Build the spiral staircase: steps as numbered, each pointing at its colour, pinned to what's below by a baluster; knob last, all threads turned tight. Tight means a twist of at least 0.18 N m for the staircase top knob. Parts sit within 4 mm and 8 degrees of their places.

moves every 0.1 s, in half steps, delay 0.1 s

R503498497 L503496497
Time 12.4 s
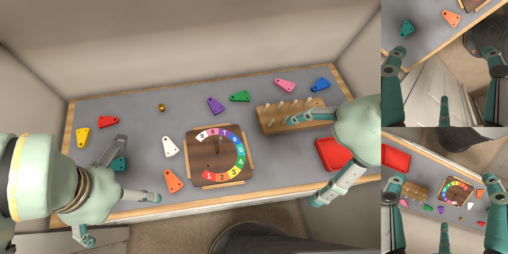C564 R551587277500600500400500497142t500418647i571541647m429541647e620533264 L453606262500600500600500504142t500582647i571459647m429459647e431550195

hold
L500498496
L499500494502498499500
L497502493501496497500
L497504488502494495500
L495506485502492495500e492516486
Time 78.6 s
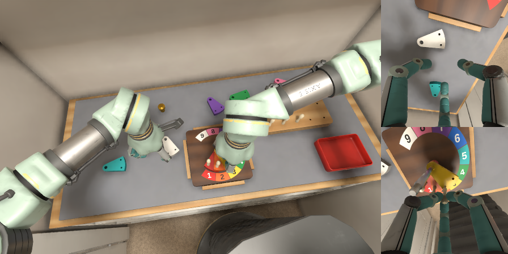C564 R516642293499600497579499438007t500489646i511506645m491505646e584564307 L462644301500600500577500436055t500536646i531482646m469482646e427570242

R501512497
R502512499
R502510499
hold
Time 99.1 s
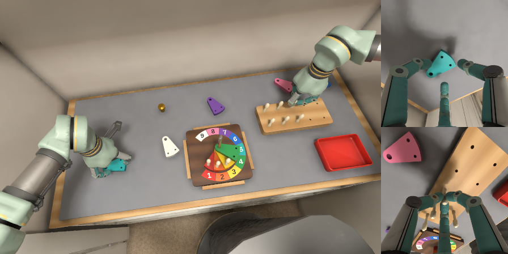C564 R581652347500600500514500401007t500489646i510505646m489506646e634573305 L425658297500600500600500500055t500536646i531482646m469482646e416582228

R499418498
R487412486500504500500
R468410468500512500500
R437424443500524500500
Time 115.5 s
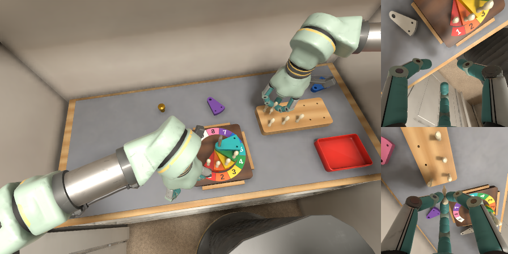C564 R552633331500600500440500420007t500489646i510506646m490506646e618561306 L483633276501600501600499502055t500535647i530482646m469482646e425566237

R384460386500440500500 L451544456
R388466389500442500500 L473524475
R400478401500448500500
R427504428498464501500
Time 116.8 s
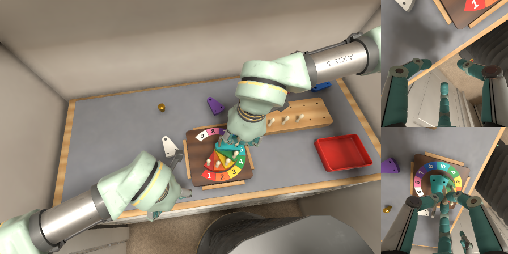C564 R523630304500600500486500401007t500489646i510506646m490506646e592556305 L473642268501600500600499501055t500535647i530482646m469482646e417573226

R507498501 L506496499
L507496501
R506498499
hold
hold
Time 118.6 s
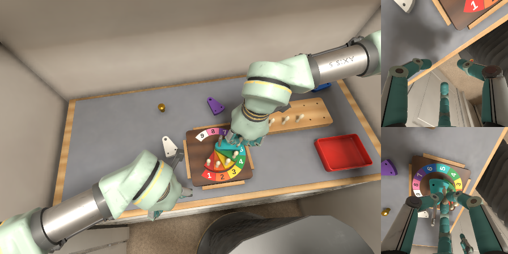C564 R525634305498600497486497401007t500489646i510506646m490506646e596559307 L473642268501600500600499501055t500535647i530482646m469482646e417572227

R502512495
R503512497
R501512497
R502512499
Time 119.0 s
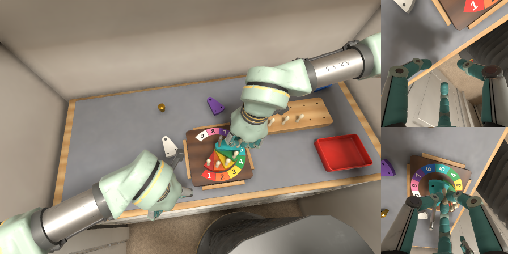C564 R525636304498600497486497401007t500489646i510506646m490506646e595560307 L473642268501600500600499502055t500535647i530482646m469482646e417572227

R502510499
hold
hold
hold
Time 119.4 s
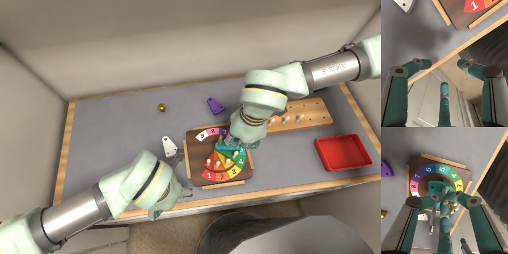C564 R525638304498600497486497401007t500489646i510506646m490506646e595562308 L473642268501600500600499502055t500535647i530482646m469482646e417572227

hold
Rt500506497i492495495m509495495
Rt500501500i499499500m501499500
Rt500499500i501501500m499501500
Rt500498500i502501500m498501500
Rt500496499i503502499m497502499
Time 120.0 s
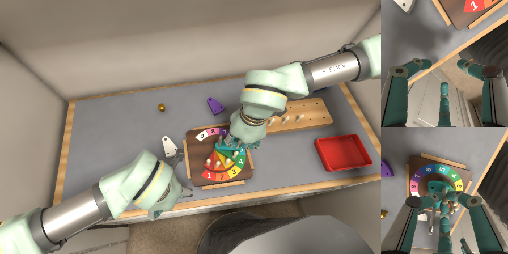C564 R525638304498600497486497401010t500488647i511506647m488507647e595562308 L473642268501600500600499502055t500535647i530482646m469482646e417572227

Rt500492500i506504500m494503500
Rt500484500i513508500m487507500
Rt500480500i517510500m483510500
Rt500485500i514508500
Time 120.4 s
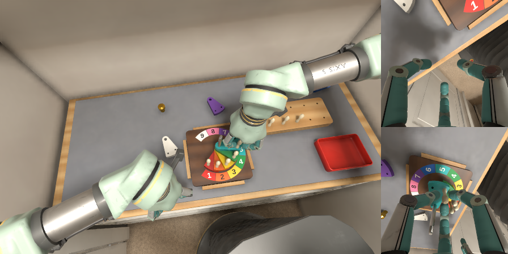C564 R525638304498600497486497401024t500480646i517510646m483510646e595562308 L473642268501600500600499502055t500535647i530482646m469482646e417572227

Rm492505500
hold
hold
hold
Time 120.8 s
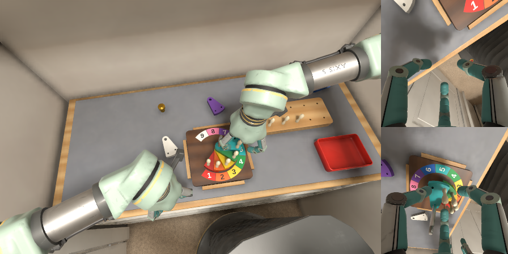C564 R525638304498600497486497401055t500465646i531518646m470518646e595562308 L473642268501600500600499502055t500535647i530482646m469482646e417572227

hold
R504488498
R504468498
R511450510501496502500
R529448535501490502500
R550460565501482502500
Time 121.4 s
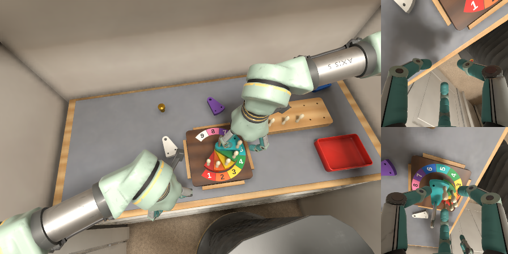C564 R525633305497600498487497401055t500465646i531518646m470518646e596560307 L473642268501600500600499502055t500535647i530482646m469482646e417572227

R573484597500474500500
R586504617502468499500
R595516626502464499500
R596520628502464499500
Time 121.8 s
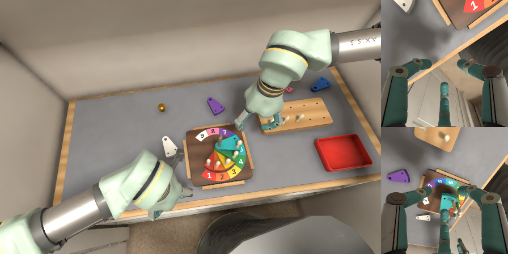C564 R536631320497600497501497400055t500465646i531518646m470518646e604559307 L473642268501600500600499501055t500535647i530482646m469482646e417572227

R598520627503462501500
R601522625504462500500
R606524621504462500500
R611528614504462498500
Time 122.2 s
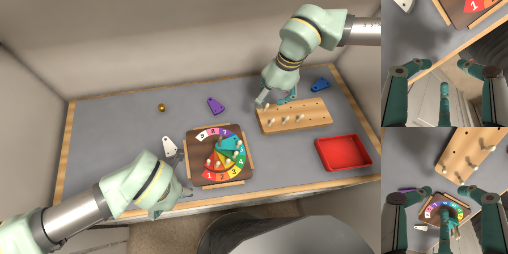C564 R552635341498600498521498402055t500465646i531518646m470518646e613563308 L473642268501600500600499502055t500535647i530482646m469482646e417572227

R619532602504462498500
R628538589504462498500
R636542572504462498500
R644546560504462498500
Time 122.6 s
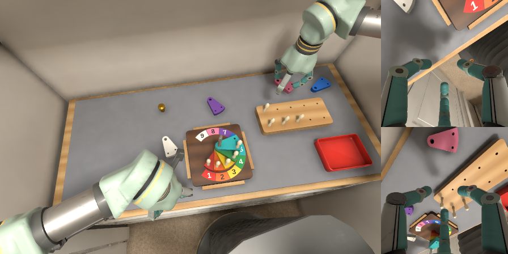C564 R570640357499600498541499409055t500465646i531518646m470518646e619568308 L473642268501600500600499502055t500535647i530482646m469482646e417572227

R647548552502462499500
R648550549502462499500
R646550550502462499500 L501498497
R642548547504464498500
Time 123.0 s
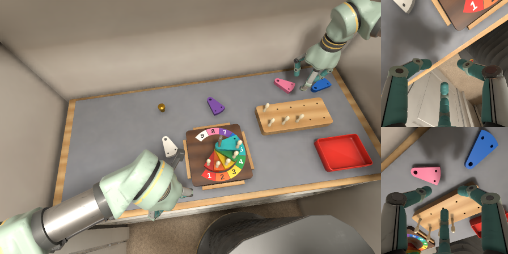C564 R594648366499600499559500419055t500465646i531518646m470518646e629574307 L474642268500600500600500502055t500535647i530482646m469482646e417572227

R637546545504466498500
R621540539502470499500
R595530529502476499500
R563520517502482499500
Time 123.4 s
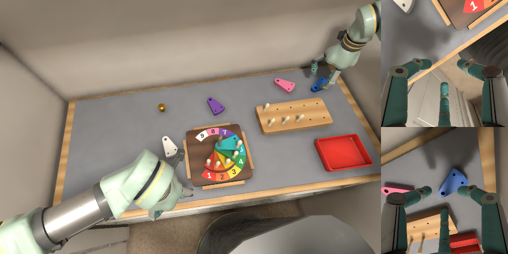C564 R615656374499600500573500431055t500465646i531518646m470518646e634581307 L474642268500600500600500502055t500535647i530482646m469482646e417572227

R533508509
hold
hold
hold
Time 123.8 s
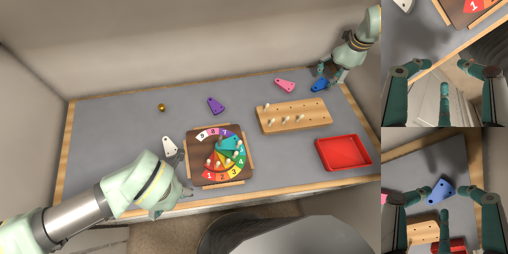C564 R621658376500600500577501436055t500465646i531518646m470518646e634585307 L474642268500600500600500502055t500535647i530482646m469482646e417572227

hold
R500498496
R500500496
R498514495
R498530495
R498542495
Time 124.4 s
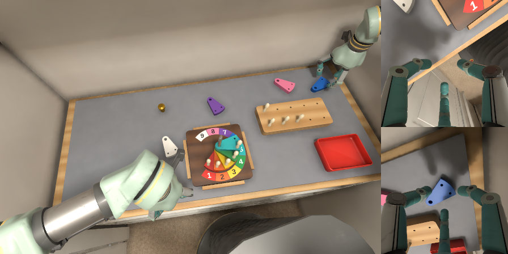C564 R621659376500600500577500436055t500465646i531518646m470518646e634585307 L474642268500600500600500502055t500535647i530482646m469482646e417572227

R498544496
R498534496
hold
hold
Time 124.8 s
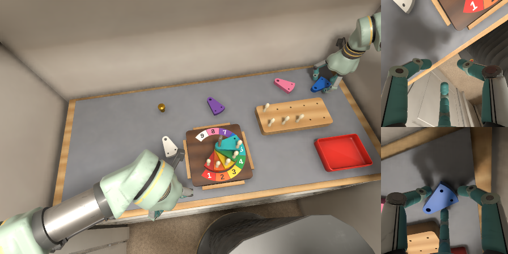C564 R621666376500600500577500436055t500465646i531518646m470518646e633589308 L474642268500600500600500502055t500535647i530482646m469482646e417572227

hold
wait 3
R498496495
hold
R498494495
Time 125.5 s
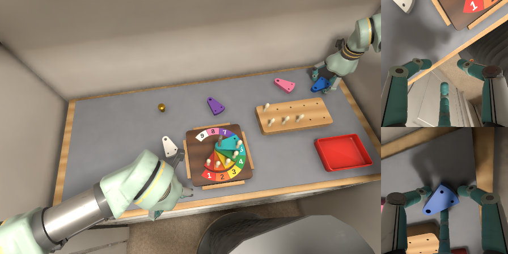C564 R621667376500600500577500436055t500465646i531518646m470518646e633590308 L474642268500600500600500502055t500535647i530482646m469482646e417572227

hold
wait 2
Rt500502500i498499500m502499500
Rt500504500i496498500m504498500
Rt500504500
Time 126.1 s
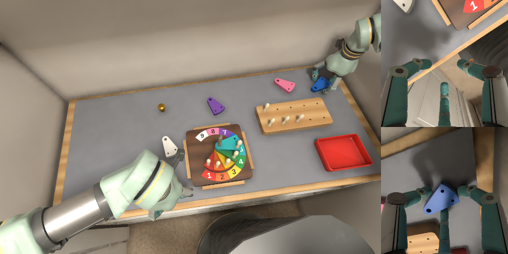C564 R620667376500600500577500436053t500466646i530518646m470517646e633590308 L474642268500600500600500502055t500535647i530482646m469482646e417572227

Rt500504500i496498500m504498500
Rt500504500i496498500m504498500
Rt500504500i496497500m504498500
Rt500502499i498498499m502498499
Rt500507498i491495497m508495497
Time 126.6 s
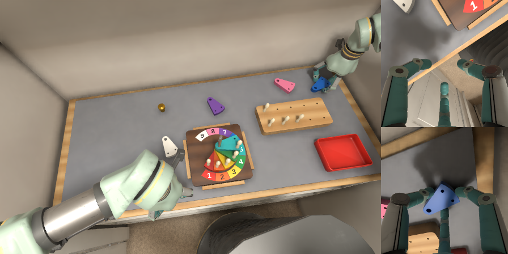C564 R620667376500600500577501436045t500470647i527516647m474515647e633590308 L474642268500600500600500502055t500535647i530482646m469482646e417572227

Rt500512496i485491494m514491494
Rt500513495i484491493m516491493
hold
Ri487491494
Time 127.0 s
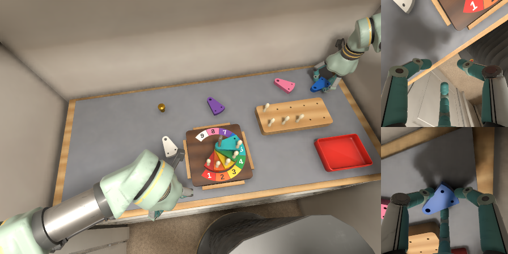C564 R620667376500600500577500436041t500471646i524515646m476515646e633590308 L474642268500600500600500502055t500535647i530482646m469482646e417572227

Rm514491494
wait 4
R495476494
R488452488i488490495m514490494
R458432471
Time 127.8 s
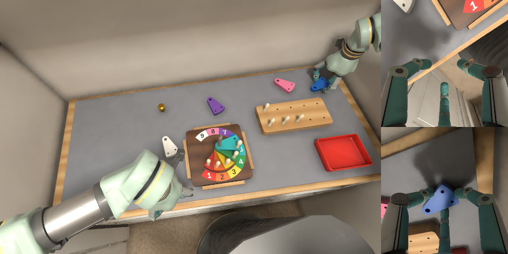C564 R620665376500600500577500436041t500471646i524515646m476515646e633589308 L474642268500600500600500502055t500535647i530482646m469482646e417572227

R423426447500498500500
R391428425499496498500e511430486
R372432413499494498500e499432489
R364436410499494498500e484438494
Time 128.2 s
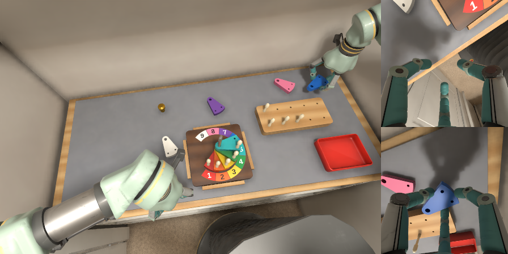C564 R608655368500600501578500437041t500470646i524515646m476514646e637580305 L474642268500600500600500502055t500535647i530482646m469482646e417572227

R362438409498494501500
R362440409498494501500i488490494m513490494
R364440408498494501500
R364438408500494500500
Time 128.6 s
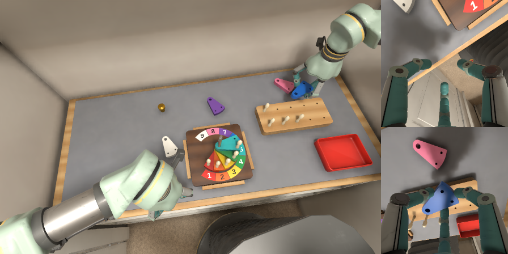C564 R586645354500600500580500439041t500470646i524514646m476514646e635570304 L474642268500600500600500502055t500535647i530482646m469482646e417572227

R364438408500494500500
R362438409500494500500
R362440409498494501500
R362438409498494501500
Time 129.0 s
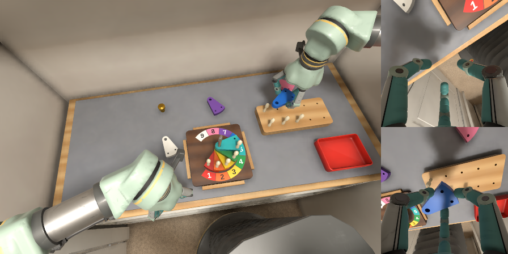C564 R564636340501600501582500442041t500470646i524514645m476514646e626563305 L474642268500600500600500502055t500535647i530482646m469482646e417572227

R364438408498494501500t500513495i489490495m512489494
R364438408500494500500
R364440408500494500500
R367444411e382462483
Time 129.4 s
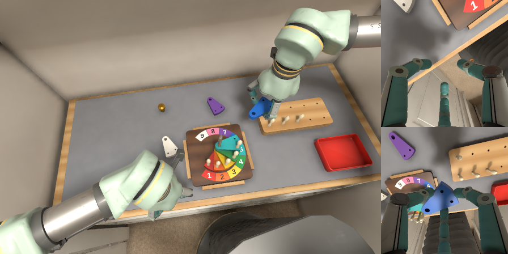C564 R542626326501600500583499445041t500470646i524514645m476513646e610556306 L473642268500600500600500502055t500535647i530482646m469482646e417572227

R373452415501494502500
R402478435
R438508456
R472522478
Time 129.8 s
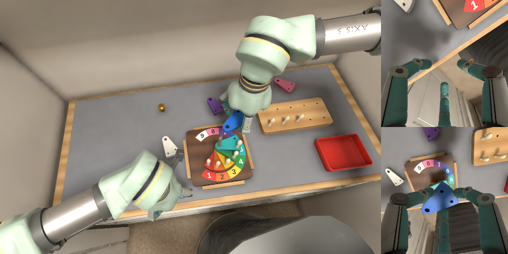C564 R522620314501600501585500447041t500470646i524514645m476513646e592550303 L473642268501600500600499501055t500535647i530482646m469482646e417572227

R492518493498500501500
hold
hold
hold
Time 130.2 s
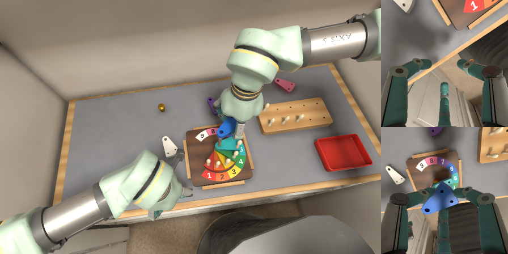C564 R520623312501600500585500447041t500470646i524514645m476513646e589552303 L473642268500600500600500502055t500535647i530482646m469482646e417572227

hold
hold
hold
R507500501i490489495
hold
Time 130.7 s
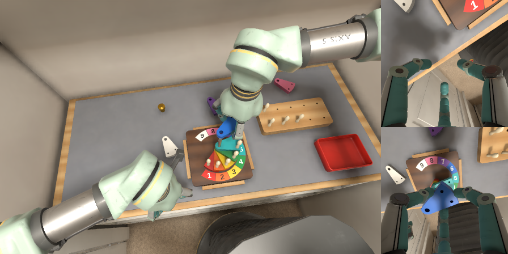C564 R520623312501600500585500447041t500470646i524514645m476513646e589552303 L473642268501600500600499502055t500535647i530482646m469482646e417572227

hold
hold
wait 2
R502502499501496502500
R501506497502492504500i489491495m511489495
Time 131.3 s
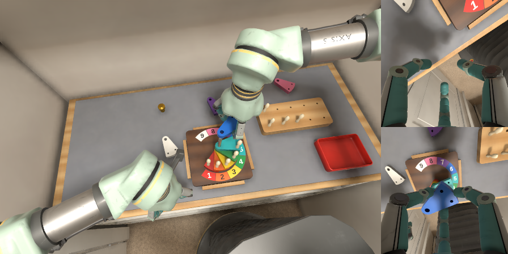C564 R520623312501600500585500447041t500469646i525513645m476513645e589553303 L473642268501600500600499501055t500535647i530482646m469482646e417572227

R501510497502490504500
R501510497502490504500
R502510499
R502512499
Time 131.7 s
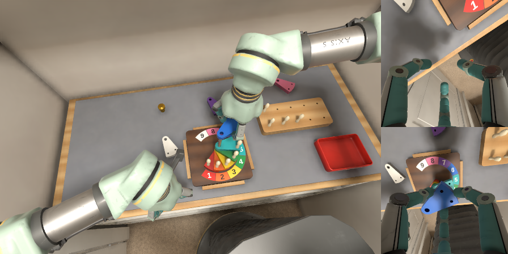C564 R520625312499600501588501452041t500469646i525513645m476513646e590554304 L473642268501600500600499502055t500535647i530482646m469482646e417572227

R502512499
R504514498
R504512498
R504514498
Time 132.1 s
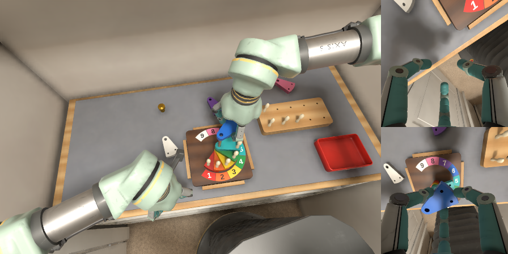C564 R520627313499600501588502452041t500469646i524513645m476513646e590555305 L473642268501600500600499502055t500535647i530482646m469482646e417572227

R502512499
R502514499
hold
hold
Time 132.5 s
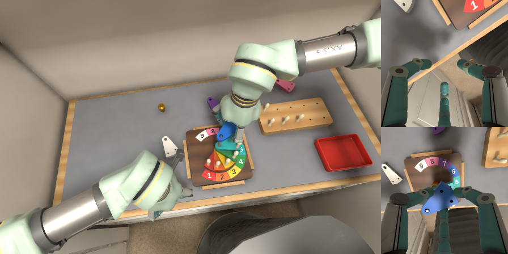C564 R520630313498600501588502453041t500470646i525513645m476513646e590557305 L473642268501600500600499502055t500535647i530482646m469482646e417572227

hold
hold
R504514498t500514495i490491496
R502532499
R502554499
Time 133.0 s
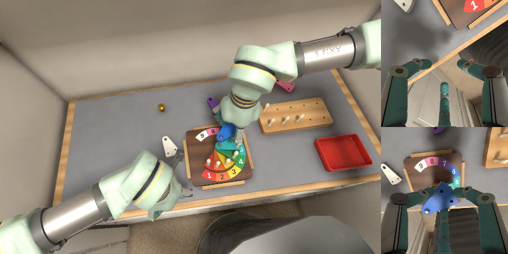C564 R520631313498600501588502453041t500470646i525513645m476513646e590557305 L473642268501600500600499502055t500535647i530482646m469482646e417572227

R502564499
R502560499
R502548499
R502528499t500515495m510488495
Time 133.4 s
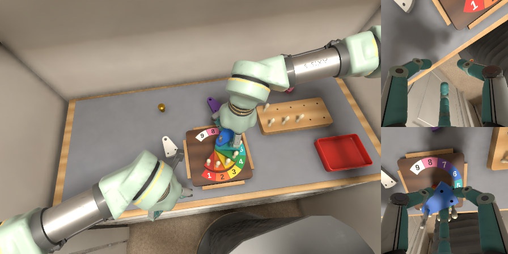C564 R520640313499600501588502453041t500470646i525513646m476513646e589563307 L473642268501600500600499502055t500535647i530482646m469482646e417572227

hold
hold
hold
hold
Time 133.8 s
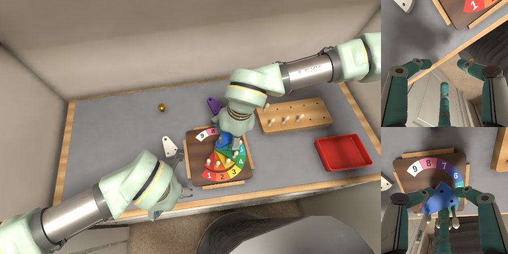C564 R520644313498600501588502453041t500470646i525513646m476513646e588565308 L473642268501600500600499501055t500535647i530482646m469482646e417572227

Rt500507498i495496498m505494498
Rt500499500i499500500m501500500
Rt500498500i501501500m499501500
Ri502501500m498501500
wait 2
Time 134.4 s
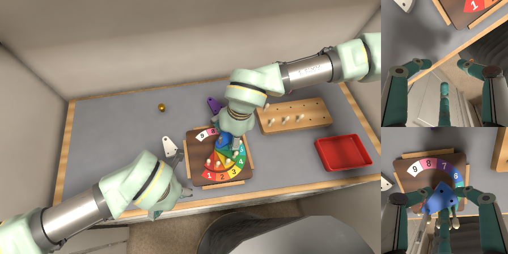C564 R520644313498600501588502453046t500467646i527514646m474515646e588565308 L473642268501600500600499502055t500535647i530482646m469482646e417572227

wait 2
R504486498
R504466498
R504442498
R504424498i501501500m499500500
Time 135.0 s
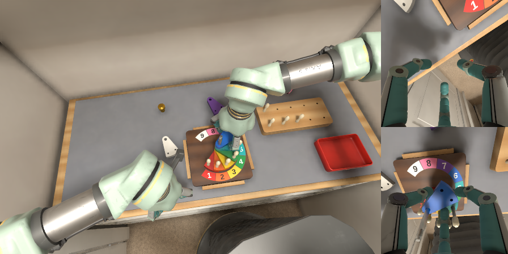C564 R520642313499600501588502452047t500467646i527515646m473515646e589564308 L473642268501600500600499502055t500535647i530482646m469482646e417572227

R518432510500502500500m498501500
R544454535500504500500
R574488561500506500500i501501500
R596518581499508498500t500499500
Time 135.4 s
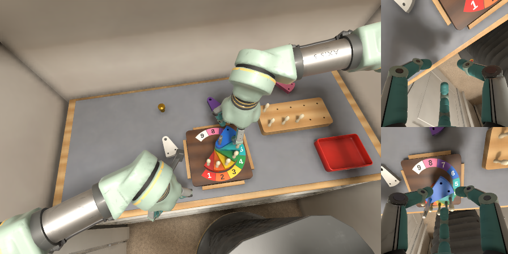C564 R521632314498600501588502452048t500467646i528515646m472516646e591558306 L473642268501600500600499502055t500535647i530482646m469482646e417572227

R610540593499508498500
R616550595499508498500
R615550593499508498500
R609548589499508498500
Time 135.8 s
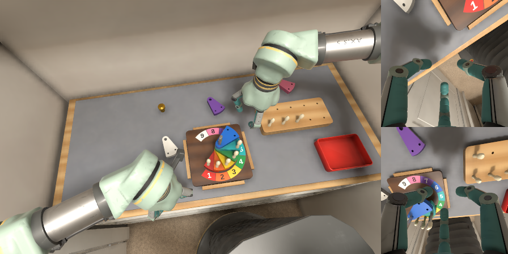C564 R537637328499600501585501448050t500467646i529516646m471516646e604562308 L473642268501600500600499502055t500535647i530482646m469482646e417572227

R594540576499508498500
R573532559
R548520538
R526510519
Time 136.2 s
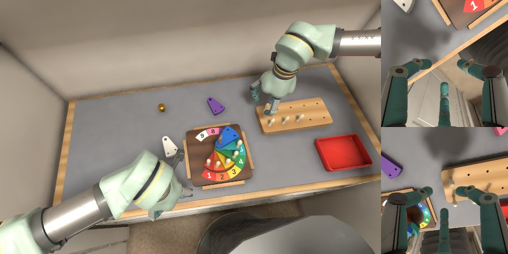C564 R553644341500600500583500445050t500467646i529516646m471516646e614567309 L473642268500600500600499502055t500535647i530482646m469482646e417572227

hold
hold
hold
hold
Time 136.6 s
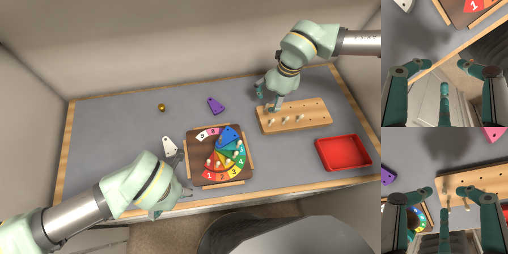C564 R556646344500600500583500444050t500467646i529516646m471516646e615569309 L473642268501600500600499502055t500535647i530482646m469482646e417572227

hold
hold
R498496496
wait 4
R502514499t500507500i493497500m507497500
R502530499t500511500i490495500m510495500
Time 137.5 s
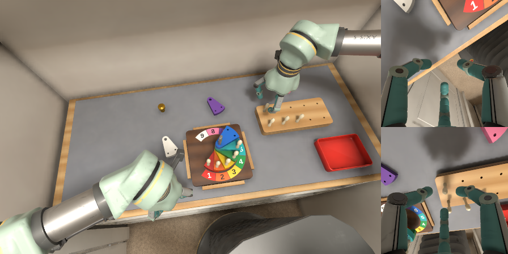C564 R556645344500600500583500444050t500467646i529516646m471516646e615568309 L473642268501600500600499502055t500535647i530482646m469482646e417572227

R502542499t500511500i490495500m510495500
R501542497t500501500i498499500m502499500
R501530497t500505498i493496497m507496497
Rt500501500i499499500m501500500
